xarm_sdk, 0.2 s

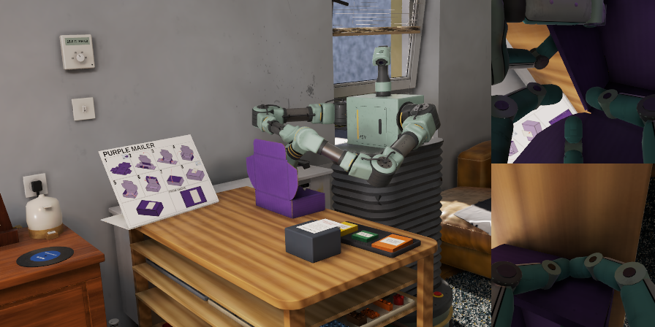R 515 -117 769, 41 0 -91, -77 54 -35, 4, tips 0 -9 141, 6 -1 140, -14 5 143. L 573 -89 845, 18 -68 -71, -15 69 -71, 28, tips 0 22 144, 20 -9 146, -19 -11 147. Base. Camera 1781 1461 1312, -57 -80 -20, -81 59 -6
right.set_servo_cartesian([514.6, -117.0, 769.0, -159.2, 12.8, -120.5])
right.set_gripper_position(23)
right.move_thumb(0.0, -9.3, 141.3)
right.move_index(5.9, -0.6, 140.4)
right.move_middle(-13.8, 4.6, 143.1)
left.set_servo_cartesian([572.8, -88.6, 844.8, -135.1, 1.6, -166.6])
left.set_gripper_position(167)
left.move_thumb(0.0, 22.2, 144.5)
left.move_index(19.6, -8.9, 146.4)
left.move_middle(-19.3, -10.7, 146.6)
base.move(0.0, 0.0, 0.0)

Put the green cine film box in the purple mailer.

right.set_servo_cartesian([514.6, -116.8, 769.7, -159.3, 12.8, -120.5])
right.set_gripper_position(79)
right.move_thumb(0.0, 5.5, 131.5)
right.move_index(-16.9, -9.7, 121.4)
right.move_middle(17.1, -10.1, 118.6)
left.set_servo_cartesian([550.0, -31.2, 869.3, -135.2, 1.7, -166.7])
left.set_gripper_position(169)
left.move_thumb(0.0, 21.3, 145.4)
left.move_index(20.4, -9.6, 146.9)
left.move_middle(-19.8, -10.1, 147.0)
base.move(-0.1, -0.1, 0.0)
